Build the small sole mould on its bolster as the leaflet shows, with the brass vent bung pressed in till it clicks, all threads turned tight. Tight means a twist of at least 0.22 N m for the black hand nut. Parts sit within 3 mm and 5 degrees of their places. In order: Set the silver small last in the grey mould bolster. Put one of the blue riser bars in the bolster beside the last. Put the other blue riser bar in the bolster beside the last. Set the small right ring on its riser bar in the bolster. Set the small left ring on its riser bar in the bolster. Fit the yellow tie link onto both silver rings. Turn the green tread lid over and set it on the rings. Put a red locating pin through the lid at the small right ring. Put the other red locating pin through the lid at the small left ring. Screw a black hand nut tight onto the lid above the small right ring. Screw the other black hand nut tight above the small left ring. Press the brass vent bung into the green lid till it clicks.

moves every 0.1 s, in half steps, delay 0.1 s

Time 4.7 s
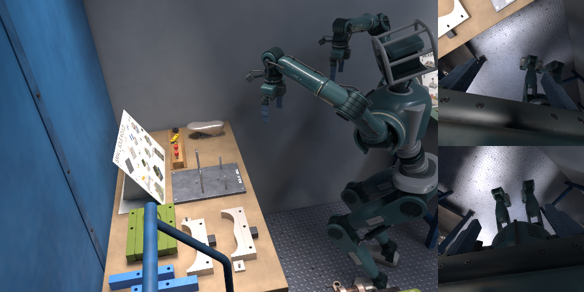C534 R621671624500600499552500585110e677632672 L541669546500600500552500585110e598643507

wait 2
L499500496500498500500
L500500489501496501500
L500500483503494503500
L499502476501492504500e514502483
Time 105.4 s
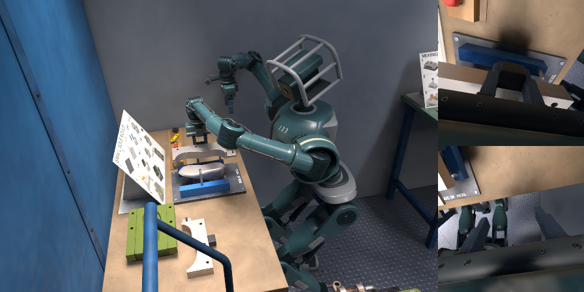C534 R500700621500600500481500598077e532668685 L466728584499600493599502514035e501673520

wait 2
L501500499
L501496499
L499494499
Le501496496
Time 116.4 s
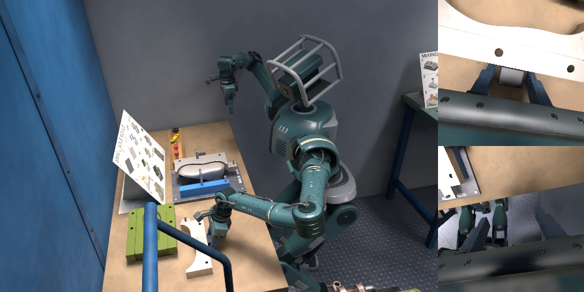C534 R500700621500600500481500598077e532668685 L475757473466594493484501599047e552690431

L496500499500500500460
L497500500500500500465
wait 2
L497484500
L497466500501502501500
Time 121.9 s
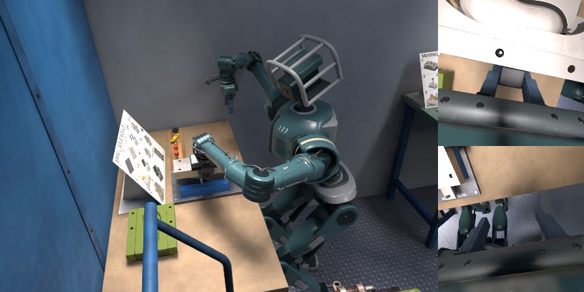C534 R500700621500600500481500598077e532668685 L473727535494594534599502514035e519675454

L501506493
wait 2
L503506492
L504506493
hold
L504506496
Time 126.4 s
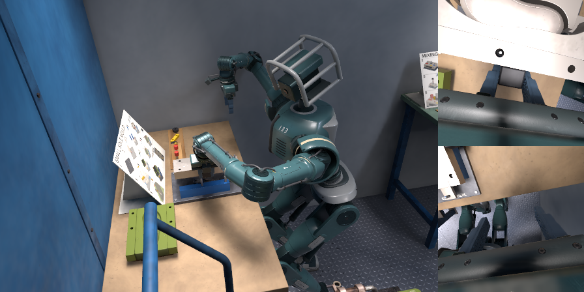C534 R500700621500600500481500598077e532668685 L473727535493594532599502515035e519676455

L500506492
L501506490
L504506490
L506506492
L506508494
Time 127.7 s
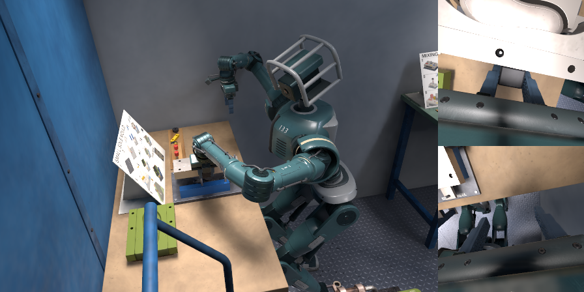C534 R500700621500600500481500598077e532668685 L473727535494594533599502514035e519676455

L504508490e501496501
L504512493e497498506
L503514494
L503516494
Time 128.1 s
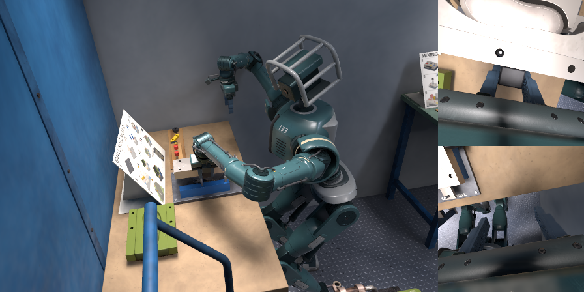C534 R500700621500600500481500598077e532668685 L473727535493594533599502514035e519675455

hold
hold
L503502494
L503490494
L503478494
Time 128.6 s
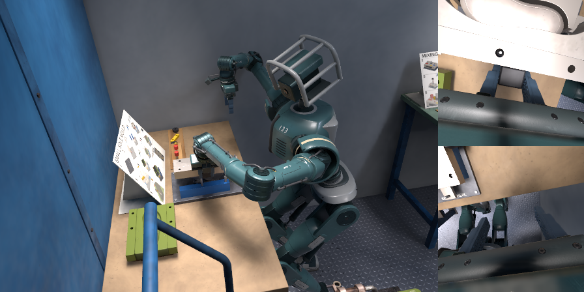C534 R500700621500600500481500598077e532669685 L473727535493594533599502514035e519675455

L501464496
L501454496
L500452494
L499464496
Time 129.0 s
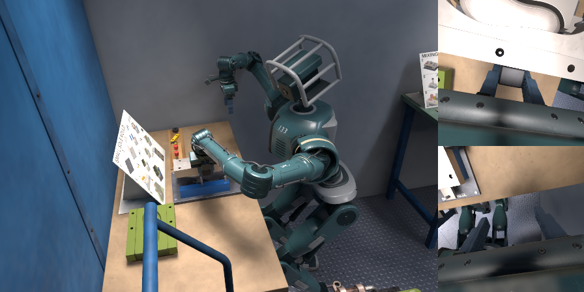C534 R500700621500600500481500598077e532668685 L474724535496595530599500514035e518673456

hold
hold
hold
L499476496511498506500
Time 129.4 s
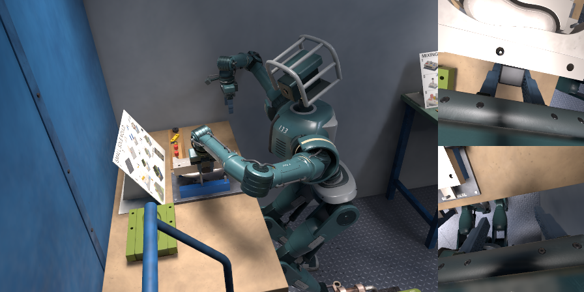C534 R500700621500600500481500598077e532668685 L474721535495595530599500514035e519672456

L497466497516498507500
L497468497514498506500
hold
hold
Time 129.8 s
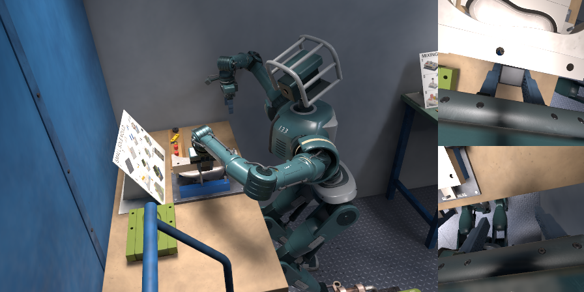C534 R500700620500600500481500598077e532668685 L473718534493593535599502515035e521673454

hold
hold
hold
L503490503
L501490504
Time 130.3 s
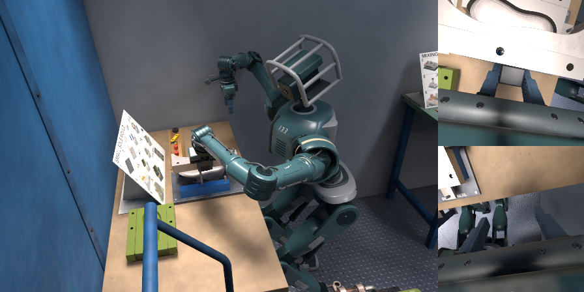C534 R500700621500600500481500598077e532668685 L473718534493593536599502515035e521673454

L501490504
L501490501
hold
hold
L501500499507502501500
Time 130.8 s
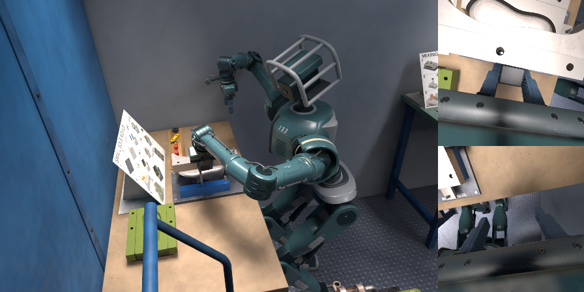C534 R500700621500600500481500598077e532668685 L473717535493593536599502515035e521673454

L501510499508502503500e506508492
L501514499
L503514500
L503518500506500500500
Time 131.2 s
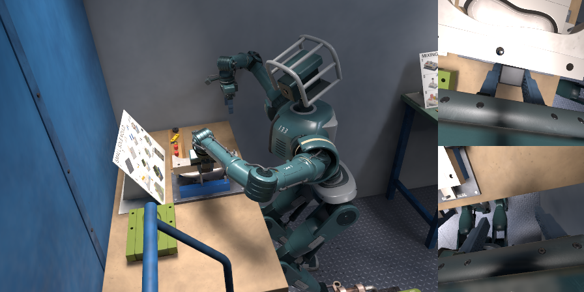C534 R500700621500600500481500598077e532668685 L473721535493592537599502514035e521674453

L501524499
L500516497
L500504497
hold
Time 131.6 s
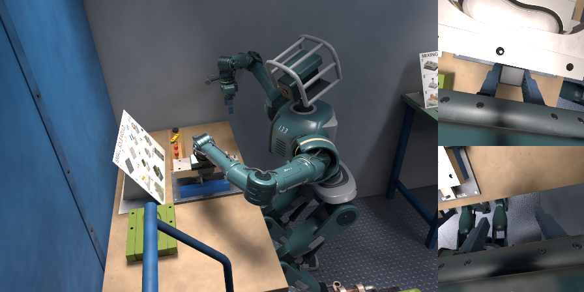C534 R500700621500600500481500598077e532668685 L473726535493592538599502514035e521677452

L500494494
L503492494
hold
L504494496
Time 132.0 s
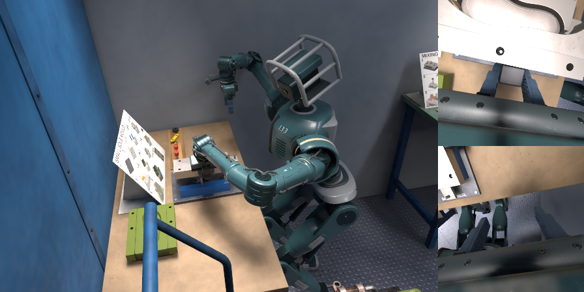C534 R500700621500600500481500598077e532668685 L473726535493592538599502514035e521677452

L504494499
L501494499
L499494499
L499494496
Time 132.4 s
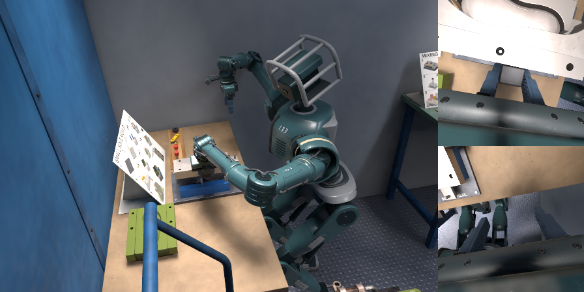C534 R500700621500600500481500598077e532668685 L473727535493592538599502514035e521677452

L499496496
L500496494
L501496493
L503500494
L501502496
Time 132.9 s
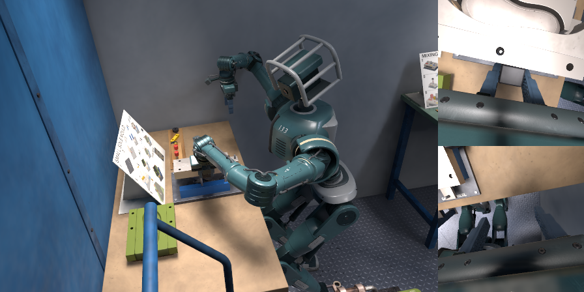C534 R500700621500600500481500598077e532668685 L473727535493592539599502514035e521678452

hold
hold
L501492496
hold
L501496496
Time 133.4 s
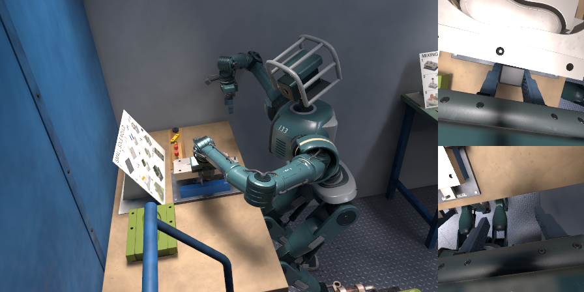C534 R500700621500600500481500598077e532668685 L473728535493592539599502514035e521678452

L501512496
L501532496e499506501
L503534494e497508503
L503524494
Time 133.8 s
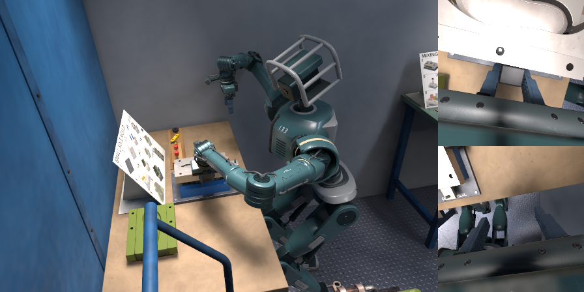C534 R500700621500600500481500598077e532668685 L473733535493592538599502514035e520679452

L503524494
L501528493
L501526493
L501516493
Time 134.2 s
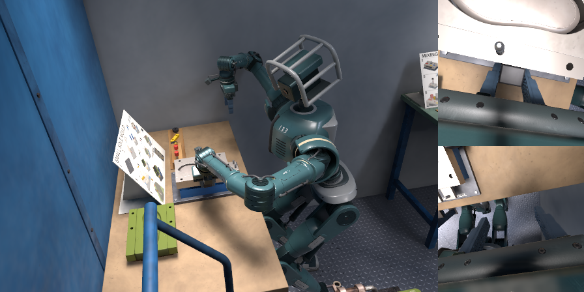C534 R500700621500600500481500598077e532668685 L473740535493592539599502514035e520682451

L503508494
hold
hold
L501492499504500501500
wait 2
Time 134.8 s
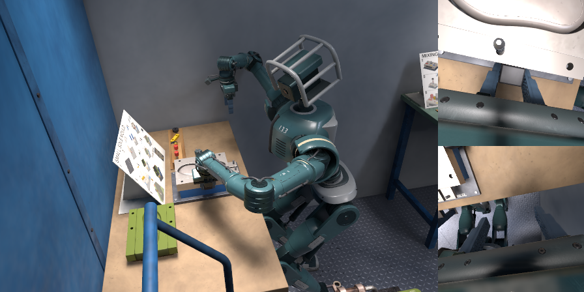C534 R500700621500600500481500598077e532668685 L473742535493592539599501514035e519683451

hold
L501492499504500501500
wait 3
L501492499504500501515
L500500500500500500500
hold
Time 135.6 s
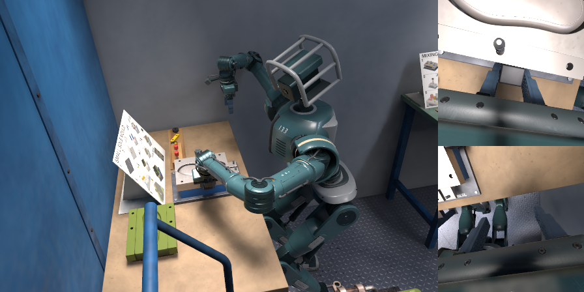C534 R500700621500600500481500598077e532668685 L473741535493591540599502514039e520683451

hold
R500500500500500500496 L503502500
R487498504500514500500 L503492497497500500500
R465496513500534500494 L501476496
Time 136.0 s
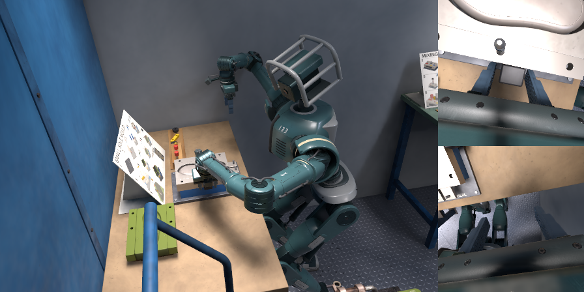C534 R500700621500600500481500598074e532668685 L473742535493592540599501514050e519684451

R441498520500550500500 L499450499497500500500
R425500527500562500494 L500426500
R415508534500568500500e484494487 L506412494497502500500e510460504
R409516537500568500494e482494487 L514408483494502497500e517456500
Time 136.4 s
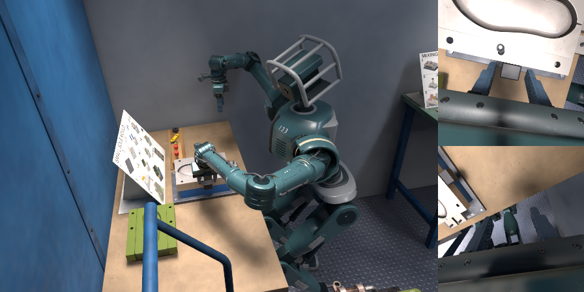C534 R488700625500600500515500599062e529668683 L473732535493592538599502515050e520680452

R405524538501568501500e476496484 L526414458489504497500e528462492
R402534541501570501494e472500483 L537426427483506497500e542470477
R401542542500570503500e467504482 L543438404479506496500e551480469
R402550544500568503494e463508477 L543450393476506496500e554488466
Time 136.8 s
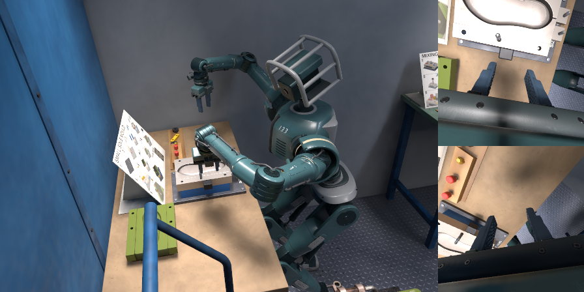C534 R468705633501600500563499578050e524667680 L479713526495595530599502512050e527671449

R402560544500568500500e459512473 L543468387473508496500e552496468
R405568544501570501496e453516470 L544484386469510494500e551502469
R409576542500570503500e452522469 L543508415469510494500
R414584541500568503500e451528465 L535534462473508496500
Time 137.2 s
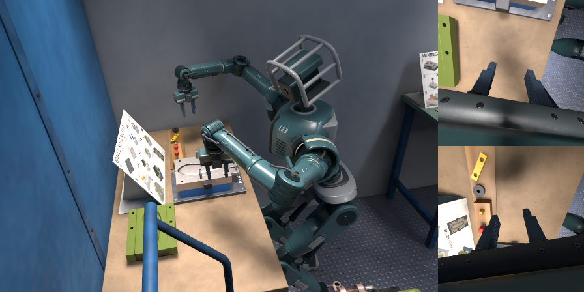C534 R447717643501600501593499536040e515670674 L488705502499599512600501506050e538670442

R424590539500566503500 L521536490482506499500
R435590534501562501500 L508518497
R448582527501554501500 L503504500
R458574520500546503500
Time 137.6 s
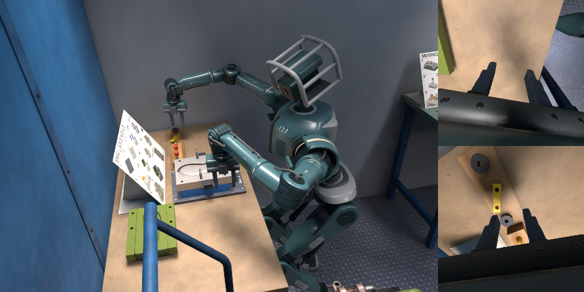C534 R431736652501600501599499488040e505677666 L493710497500600498600500502050e540671441

R473552513499530501500
R489522506499512501500
hold
R500498500501500501500
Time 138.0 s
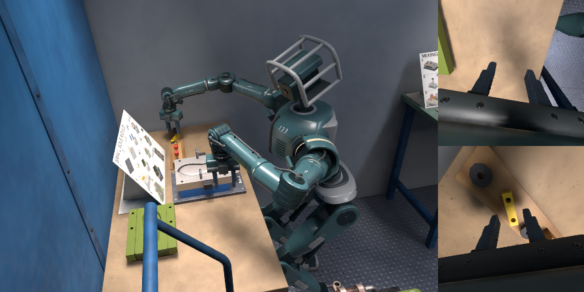C534 R425747655500600500594500465040e499684662 L493711497500600498600500502050e540671441

hold
hold
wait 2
L500502497
hold
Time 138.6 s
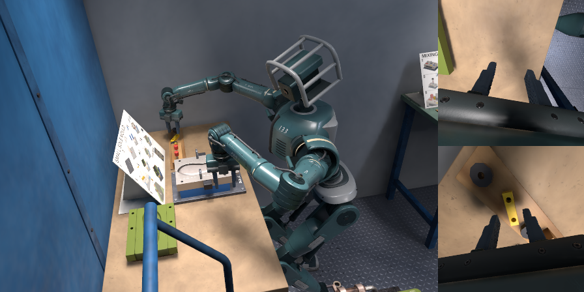C534 R425747655500600501594501465040e500683662 L493711497500600498600500502050e540671441

hold
hold
R500518500500500500496
R500534497500500500493
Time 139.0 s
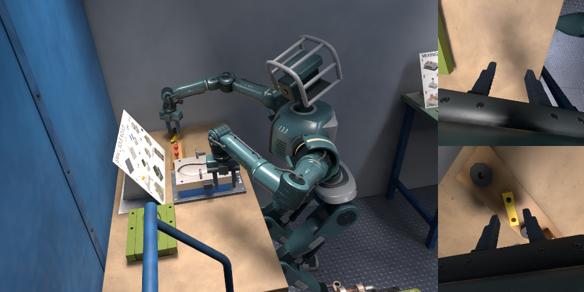C534 R425747655500600501594501465040e500683662 L493711496500600498600500502050e540671441

R500540497
R499536499
R499530499
R499522499
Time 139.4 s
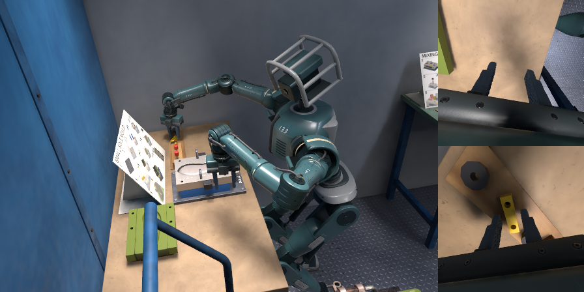C534 R425754654500600501594500465033e499687662 L493711496500600498600500502050e540671441

R500512500
hold
hold
R500500500500500500467
